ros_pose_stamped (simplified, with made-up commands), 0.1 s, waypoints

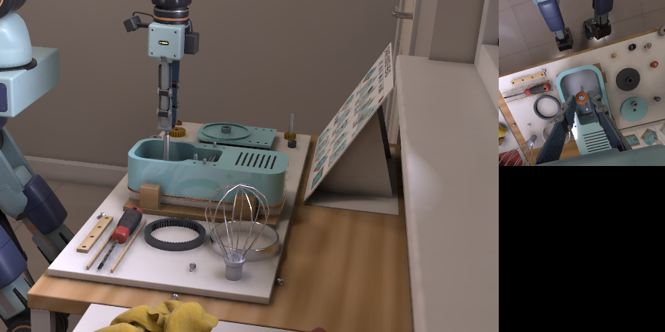R 396 -86 904, -1 0 -100, 4 100 0, 29. Base. Camera 687 -1519 1366, -8 93 -35, 99 11 6
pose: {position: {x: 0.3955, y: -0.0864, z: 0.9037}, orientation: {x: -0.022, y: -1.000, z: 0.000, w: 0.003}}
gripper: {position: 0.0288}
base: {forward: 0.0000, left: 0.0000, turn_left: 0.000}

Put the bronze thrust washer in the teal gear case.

pose: {position: {x: 0.3956, y: -0.0865, z: 0.9001}, orientation: {x: -0.017, y: -1.000, z: 0.002, w: 0.005}}
gripper: {position: 0.0231}
base: {forward: -0.0002, left: 0.0000, turn_left: 0.000}
